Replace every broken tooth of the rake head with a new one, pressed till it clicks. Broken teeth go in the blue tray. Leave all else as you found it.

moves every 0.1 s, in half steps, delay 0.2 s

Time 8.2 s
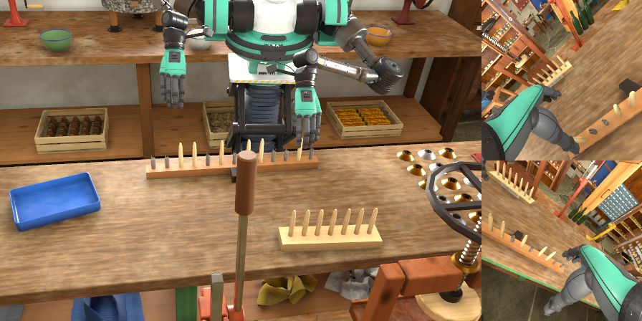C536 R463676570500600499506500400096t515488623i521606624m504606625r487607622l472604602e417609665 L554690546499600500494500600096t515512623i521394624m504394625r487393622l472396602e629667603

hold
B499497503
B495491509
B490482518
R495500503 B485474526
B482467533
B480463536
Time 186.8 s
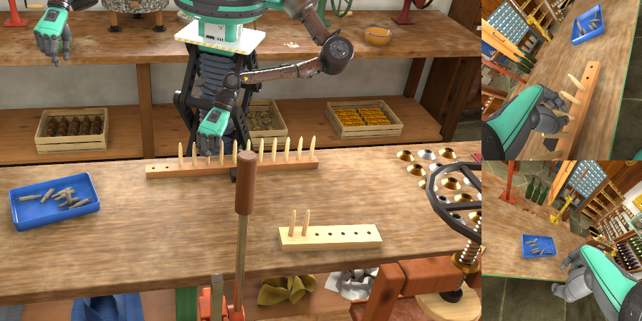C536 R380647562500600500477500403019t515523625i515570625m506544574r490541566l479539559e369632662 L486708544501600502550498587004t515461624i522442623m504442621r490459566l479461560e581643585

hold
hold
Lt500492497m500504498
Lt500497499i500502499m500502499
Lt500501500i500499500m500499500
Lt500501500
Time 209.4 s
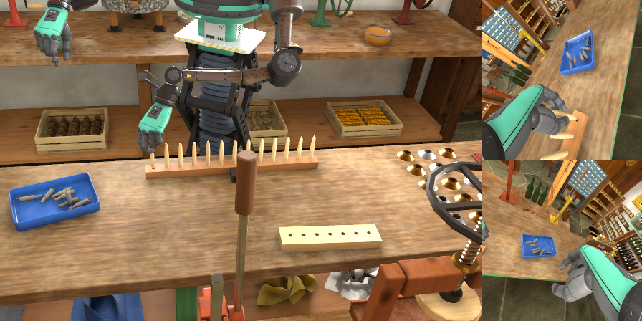C536 R380647562500600500477500403019t515523625i515570625m506544574r490541566l479539559e369632662 L445702537501600503550497586004t515462624i522443622m504443621r490460566l478461560e541651575

L502506502
L502508500
L502508498
L502510498
L500510498502500498500
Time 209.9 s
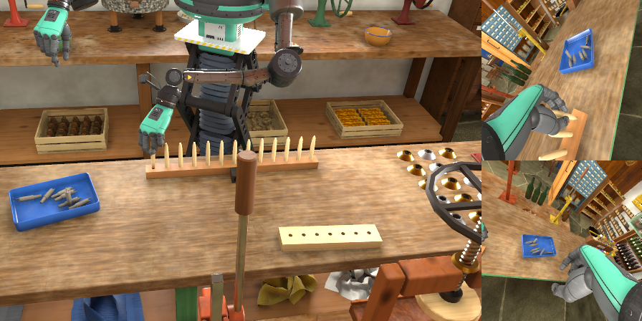C536 R380647562500600500477500403019t515523625i515570625m506544574r490541566l479539559e369632662 L446704537502600503550497586004t515462624i522443622m504443621r490460566l478461560e541652575

L498512500
L496510501499500496500
L496510501499500496500
L498510500
L500510500
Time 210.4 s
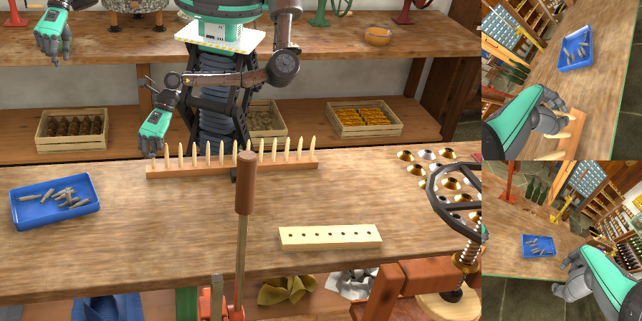C536 R380647562500600500477500403019t515523625i515570625m506544574r490541566l479539559e369632662 L445707537504600503550496586004t515462624i522443622m504443621r490460566l478461560e540652575

hold
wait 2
Lt500494498i500502499m500503499
Lt500499500i500501500m500501500
Lt500501500i500499500m500499500
Lt500502500i500498500m500498500
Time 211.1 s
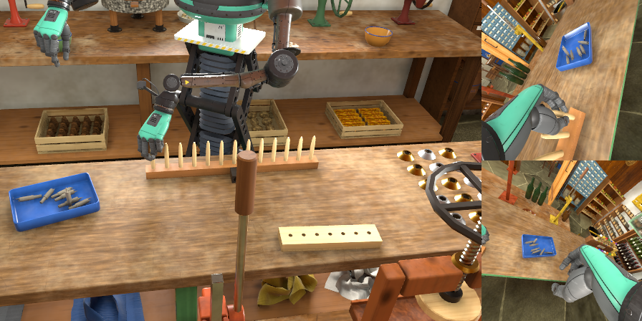C536 R380647562500600500477500403019t515523625i515570625m506544574r490541566l479539559e369632662 L445708537504600503550495586004t515462624i522443622m504443621r490460566l478461560e539652576

Lt500502500i500498500m500497500
Lt500502500i500497500m500497500
Lt500510500i500491502m500491502
Lt500511500i501490502m501491503
Li501492502
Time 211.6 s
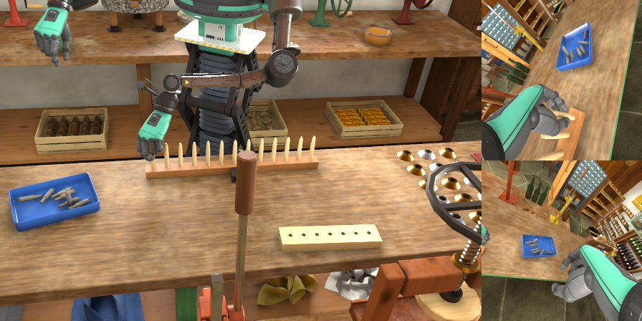C536 R380647562500600500477500403019t515523625i515570625m506544574r490541566l479539559e369632662 L445708537504600503550495586010t515465624i522440622m504440621r490460566l478461560e539652576

Li501497501m502498502
Lm501499501
hold
L500492500
L500472500e503488487
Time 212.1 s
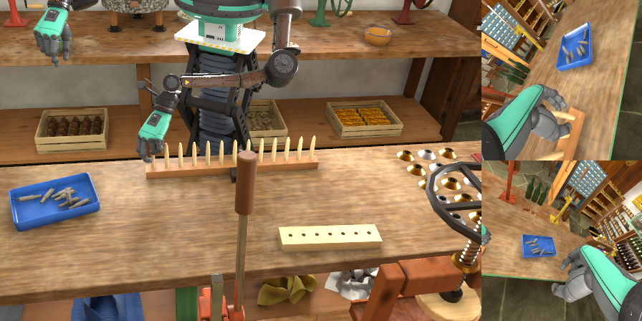C536 R380647562500600500477500403019t515523625i515570625m506544574r490541566l479539559e369632662 L445708537504600503550495586030t515476624i523430625m506431625r490460566l478461560e539652576

L500446500
L500420500
L502412500496498503500
L503436504487492509500
L505466505481488516500
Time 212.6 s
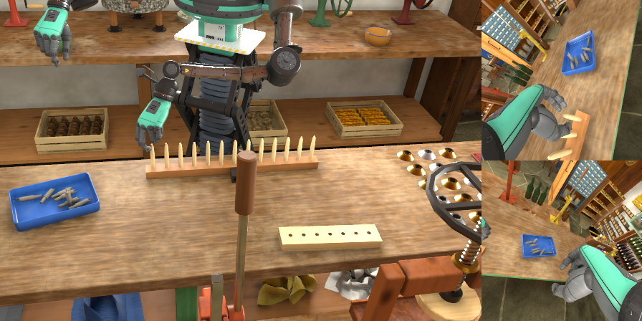C536 R380647562500600500477500403019t515523625i515570625m506544574r490541566l479539559e369632662 L445695537504600503550496587031t515476624i523431625m506431625r490460566l478461560e540649573

L507486505477486519500
L507490505476484521500
L506494507476484521500
L504496507477486517500e518512517
L503498505482490512500
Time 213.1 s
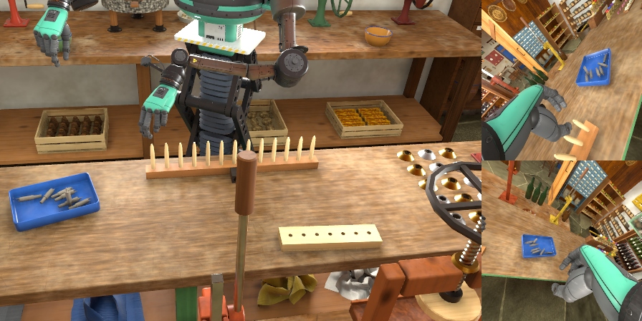C536 R380647562500600500477500403019t515523625i515570625m506544574r490541566l479539559e369632662 L446688537489598484538519591031t515476624i523431625m506431625r490460566l478461560e546651575

L502496502489494508500
hold
L500500500
L500500500
hold
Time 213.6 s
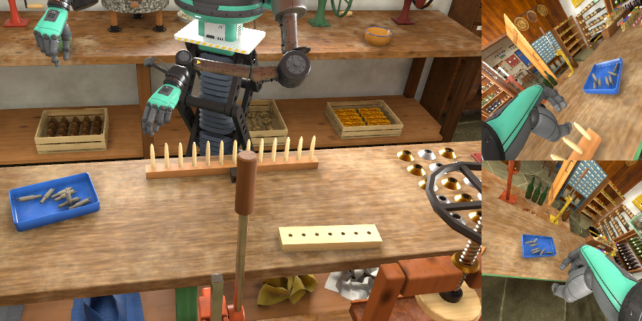C536 R380647562500600500477500403019t515523625i515570625m506544574r490541566l479539559e369632662 L446687537482594472530532590031t515476624i523431625m506431625r490460566l478461560e549653578

Lt502499500i500497501
Lt522492499i501484501m500490503r500501503
Lt544470489i503458494m500473504r499495528l501502509
Lt548451473i503441480m499440494r494459553l494484537
Lt527440459i501451477m498431477r490414539l484443540
Lt498446459i500472482m498453479r489405503l479419514
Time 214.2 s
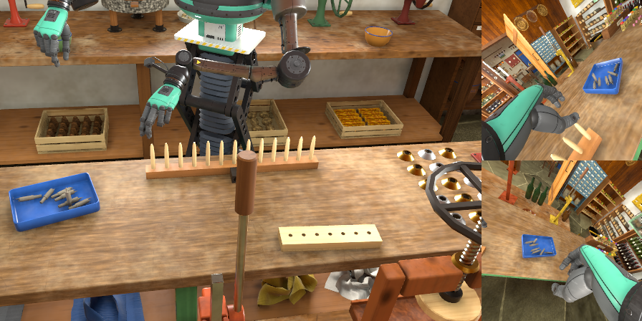C536 R380647562500600500477500403019t515523625i515570625m506544574r490541566l479539559e369632662 L446687537482594472530532590039t550459620i526401624m506411629r491460585l479463566e549653578

Lt486466473m499477482r499440483l485437491
Lt493488490l495474487
Lt499505505i495516513m500512508r504502501l500496496
Lt497520513i491547525m499557521r503534515l502513508
Lt485532514i492575522m501596496r505581503l509550512
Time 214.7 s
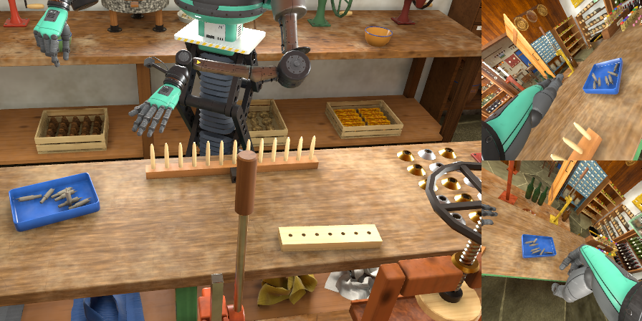C536 R380647562500600500477500403019t515523625i515570625m506544574r490541566l479539559e369632662 L446687537482594472530532590027t560398574i526362603m504349605r482361604l459383591e549653578

Lt472541504i496572508m502585461r506587468l517574485
Lt469538494i500548497m501547454r506557447l515559463
Lt478524494i500515497m501512474l512526462
Lt489512495i500502500l504504482
Lt494505498i500502500m500500494l501501494
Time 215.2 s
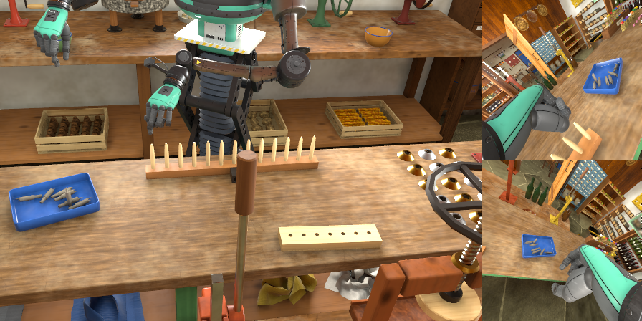C536 R380647562500600500477500403019t515523625i515570625m506544574r490541566l479539559e369632662 L446687537482594472530532590000t530447585i517450625m506455582r490459575l476460573e549653578

L500508500t497504498m500500495l500500496
L500528500i500502500
L500542500t499501499i500501500
L500542500
L500534500498500502500i500501500
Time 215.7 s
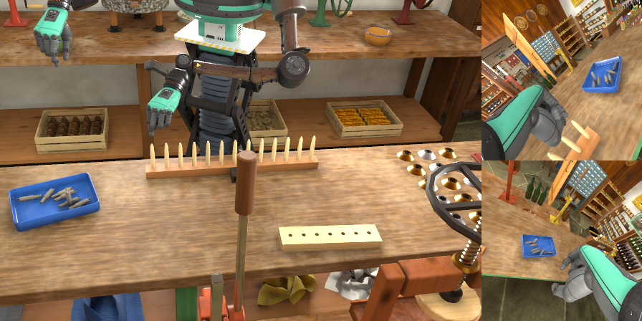C536 R380647562500600500477500403019t515523625i515570625m506544574r490541566l479539559e369632662 L446691537482594473530532590000t521456581i517452625m506456574r490459567l478462560e549654578

L500526500
L502524498
L502524498
L502530500
hold
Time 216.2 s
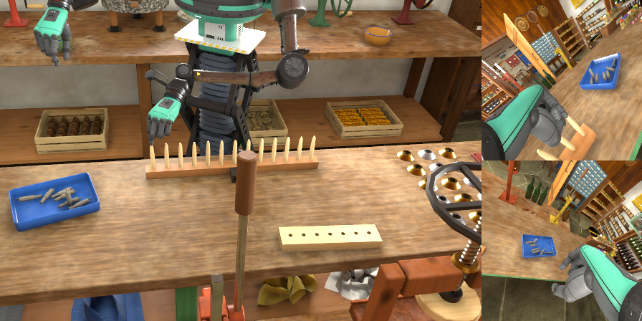C536 R380647562500600500477500403019t515523625i515570625m506544574r490541566l479539559e369632662 L446697537480594471529534589000t521456581i517453624m506456574r490459567l478462560e549656581

hold
hold
L504508499e501496494
L509488502
L527474505
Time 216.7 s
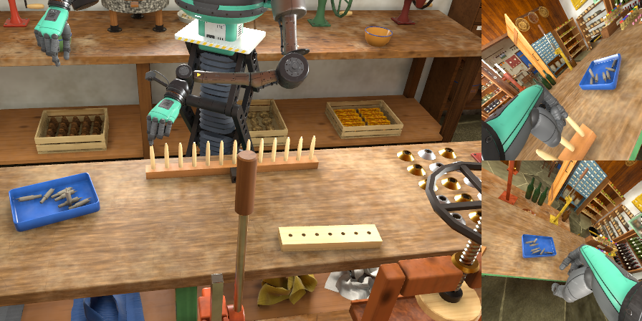C536 R380647562500600500477500403019t515523625i515570625m506544574r490541566l479539559e369632662 L446697537480594471529534589000t521456581i517453624m506456574r490459567l478462560e548657581

L547468511
L552486514
L541508512
L521520504
L506524499
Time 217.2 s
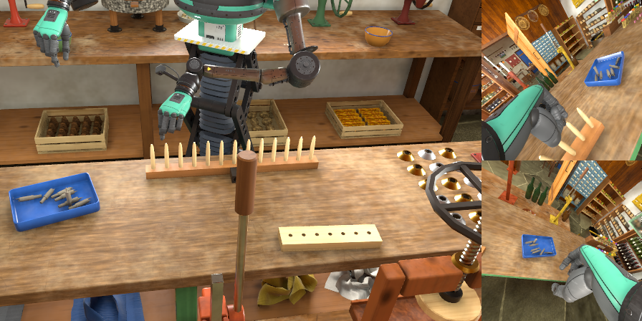C536 R380647562500600500477500403019t515523625i515570625m506544574r490541566l479539559e369632662 L455693539481594472529533590000t521456581i517452625m506456574r490459567l478462560e557654581

L498522498
L498520498
L500526500
L502532500e496502499
L500530500
